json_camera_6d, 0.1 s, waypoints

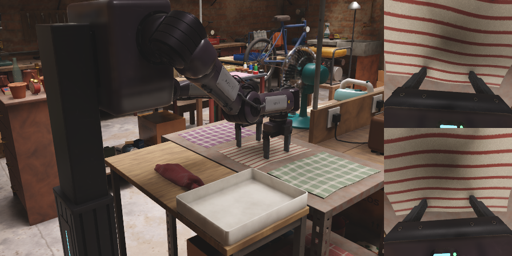R 317 89 1355, 3 95 30, 81 -21 55, 100. L 232 53 1478, 4 95 30, -81 21 -55, 100. Base. Camera 526, -3 -95 -30
{"right": {"position": [0.317, 0.089, 1.355], "rotation": [-0.589, -0.227, 0.776, 0.808, -0.205, 0.553], "gripper": 0.100}, "left": {"position": [0.232, 0.053, 1.478], "rotation": [0.589, 0.222, -0.777, -0.807, 0.208, -0.553], "gripper": 0.100}, "base": [0.000, 0.000, 0.000]}

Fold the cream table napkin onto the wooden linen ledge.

{"right": {"position": [0.317, 0.094, 1.356], "rotation": [-0.590, -0.227, 0.775, 0.807, -0.205, 0.554], "gripper": 0.100}, "left": {"position": [0.234, 0.058, 1.481], "rotation": [0.586, 0.221, -0.779, -0.809, 0.211, -0.549], "gripper": 0.100}, "base": [0.000, 0.000, 0.000]}
